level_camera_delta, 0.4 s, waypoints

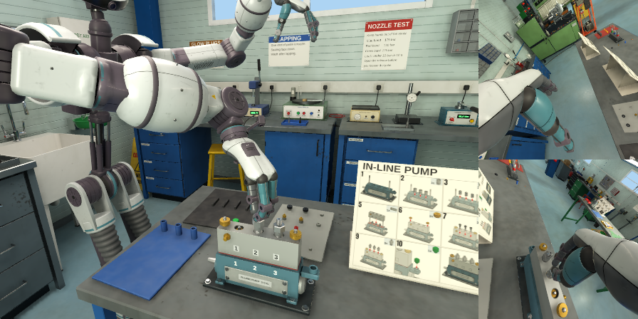R 35 323 597, -1 100 -1, 46 0 -89, 8, tips 22 45 153, 33 73 155, 9 74 156. L 217 -93 1192, 0 100 0, -99 0 10, 119, tips 21 14 152, 30 -130 154, 6 -130 154. Base. Camera 540, -1 32 95, 100 3 0

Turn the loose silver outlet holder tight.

R499502498501410499499t499500500i500500500m499499499 L501502499500500500500 B500500500
